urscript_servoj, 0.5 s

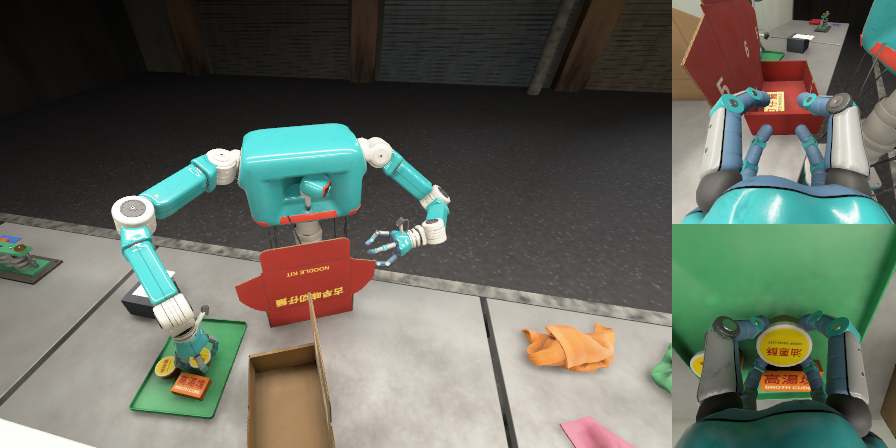R joints 76 61 -93 77 97 -64 5, 531 -373 803, 2 1 -100, 91 42 2, 47, tips 0 -30 123, 30 0 123, 0 31 123, -30 0 123. L joints 13 50 -14 116 121 -62 70, 365 170 951, 1 -98 -22, -71 -16 68, 44, tips 0 28 123, 29 0 123, 0 -29 123, -29 0 123. Torso joints 414. Base. Camera 1025 -80 1619, -77 16 -62, 21 98 -1
servoj([1.3319, 1.0610, -1.6236, 1.3467, 1.6959, -1.1114, 0.0958]) # right
rq_move(159) # right
set_thumb([0.000, -0.030, 0.123]) # right
set_index([0.030, 0.000, 0.123]) # right
set_middle([0.000, 0.031, 0.123]) # right
set_ring([-0.030, 0.000, 0.123]) # right
servoj([0.2312, 0.8797, -0.2467, 2.0219, 2.1050, -1.0778, 1.2134]) # left
rq_move(167) # left
set_thumb([0.000, 0.028, 0.123]) # left
set_index([0.029, 0.000, 0.123]) # left
set_middle([0.000, -0.029, 0.123]) # left
set_ring([-0.029, 0.000, 0.123]) # left
set_torso([0.414])
set_base([0.000, 0.000, 0.0000])

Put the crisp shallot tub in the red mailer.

servoj([1.3932, 1.0992, -1.6334, 1.3858, 1.7281, -1.1527, 0.1001]) # right
rq_move(190) # right
set_thumb([0.000, -0.019, 0.119]) # right
set_index([0.016, 0.000, 0.118]) # right
set_middle([0.000, 0.015, 0.118]) # right
set_ring([-0.015, 0.000, 0.118]) # right
servoj([0.2288, 0.8771, -0.2487, 2.0184, 2.1038, -1.0789, 1.2081]) # left
rq_move(168) # left
set_index([0.028, 0.000, 0.123]) # left
set_middle([0.000, -0.028, 0.123]) # left
set_ring([-0.030, 0.000, 0.123]) # left
set_torso([0.415])
set_base([0.000, 0.000, -0.0005])
